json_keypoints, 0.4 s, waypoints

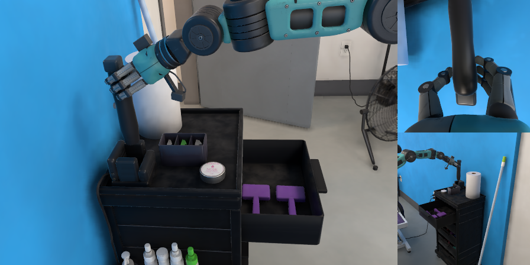R 627 590 1094, 72 48 -51, -55 84 1, 36, tips 0 -25 121, 19 24 123, 0 27 123, -19 24 123. Camera -28 872 1380, 69 -50 -52, -62 -78 -7
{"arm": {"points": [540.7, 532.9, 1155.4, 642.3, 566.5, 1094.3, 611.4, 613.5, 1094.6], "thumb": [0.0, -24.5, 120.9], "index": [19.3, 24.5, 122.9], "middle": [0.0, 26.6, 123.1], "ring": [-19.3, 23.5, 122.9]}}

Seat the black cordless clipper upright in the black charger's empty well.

{"arm": {"points": [539.9, 538.2, 1156.8, 637.7, 578.3, 1096.3, 614.6, 613.2, 1096.5], "thumb": [0.0, 5.5, 107.5], "index": [19.3, 7.5, 118.0], "middle": [0.0, 8.3, 118.2], "ring": [-19.3, 6.5, 117.9]}}
